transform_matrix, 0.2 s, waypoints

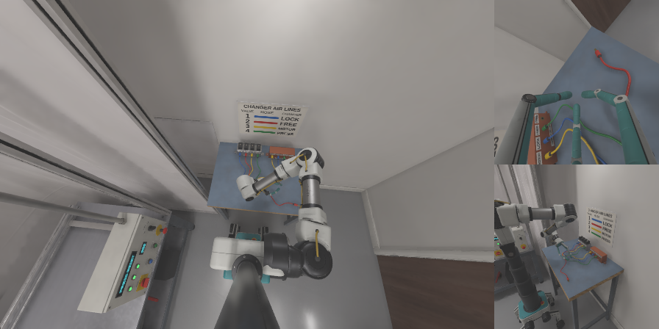R 419 -171 103, 23 -76 -61, -16 59 -79, 22, tips 0 -17 199, 15 9 200, -15 9 199. Base. Camera 39 3 1151, 44 4 -89, 9 -100 0
matrix: -0.961 -0.158 0.226 0.419 -0.276 0.587 -0.761 -0.171 -0.013 -0.794 -0.608 0.103; gripper: 0.022; thumb: 0.000 -0.017 0.199; index: 0.015 0.009 0.200; middle: -0.015 0.009 0.199
base: 0.000 0.000 0.000

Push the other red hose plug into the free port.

matrix: -0.998 -0.034 0.050 0.378 -0.061 0.636 -0.770 -0.216 -0.006 -0.771 -0.637 0.092; index: 0.016 0.009 0.199
